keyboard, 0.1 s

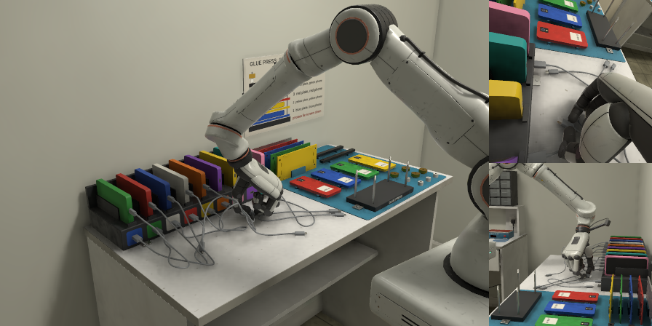R 10 571 1159, -24 96 12, 95 21 22, 0, tips 25 50 153, 26 81 155, 9 62 94, -14 58 84, -30 58 76. Base. Camera 572, -1 34 94, 100 2 0

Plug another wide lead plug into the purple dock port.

> r1
